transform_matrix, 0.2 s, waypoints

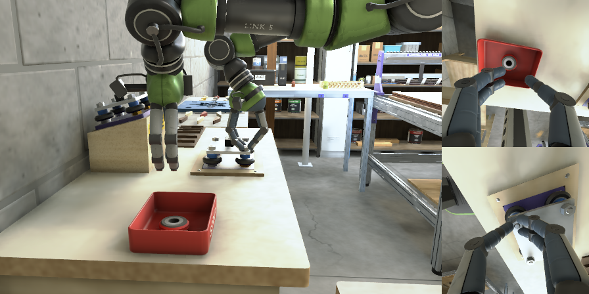R 542 5 68, 1 -1 -100, 100 8 1, 5, tips 0 -11 144, 12 10 146, -12 11 146. L 562 366 125, 0 0 -100, 38 -93 0, 32, tips 0 25 145, 12 -25 146, -12 -25 147. Base. Camera 259 896 291, 36 -90 -24, -93 -37 0
right matrix: -0.077 0.997 0.007 0.542 0.997 0.077 -0.010 0.005 -0.011 0.007 -1.000 0.068; gripper: 0.005; thumb: 0.000 -0.011 0.144; index: 0.012 0.010 0.146; middle: -0.012 0.011 0.146
left matrix: 0.927 0.375 0.002 0.562 0.375 -0.927 -0.004 0.366 0.000 0.005 -1.000 0.125; gripper: 0.032; thumb: 0.000 0.025 0.145; index: 0.012 -0.025 0.146; middle: -0.012 -0.025 0.147
base: 0.000 0.000 0.000

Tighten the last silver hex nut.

right matrix: 0.491 0.871 0.004 0.542 0.871 -0.491 0.000 0.007 0.002 0.003 -1.000 0.065; gripper: 0.000; thumb: 0.000 0.007 0.135; index: 0.012 -0.002 0.141; middle: -0.012 -0.003 0.140
left matrix: 0.927 0.375 0.000 0.562 0.375 -0.927 -0.004 0.367 -0.002 0.004 -1.000 0.125; middle: -0.012 -0.025 0.146
